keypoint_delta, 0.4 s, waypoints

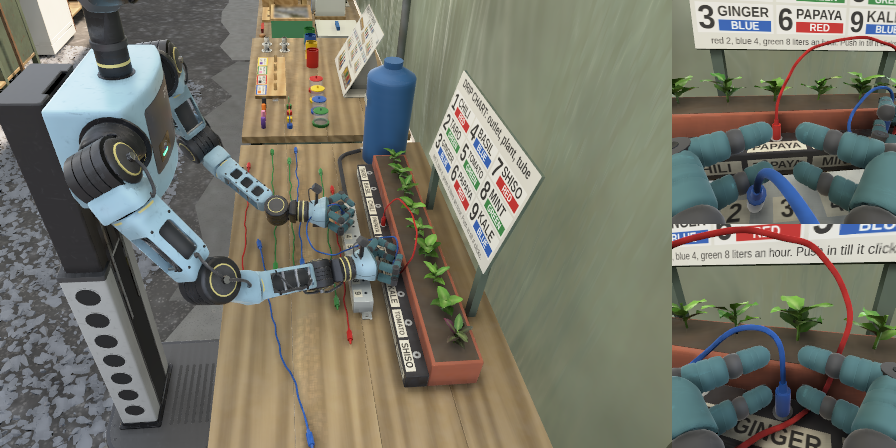R 194 848 912, 94 1 33, 33 -2 -94, 19, tips 19 -18 109, 19 18 109, -19 18 109, -19 -18 109. L 87 839 1072, 100 0 -1, -1 0 -100, 16, tips 19 16 109, 19 -16 109, -19 -16 109, -19 16 109. Base. Camera 926, 2 63 77, 100 -3 0

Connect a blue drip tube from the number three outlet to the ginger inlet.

R500500500500500500500500500t500499500i500500500m500501500r500500500 L495493499498521496499522505t500500500i500500500m500501500r500500500 B500500500
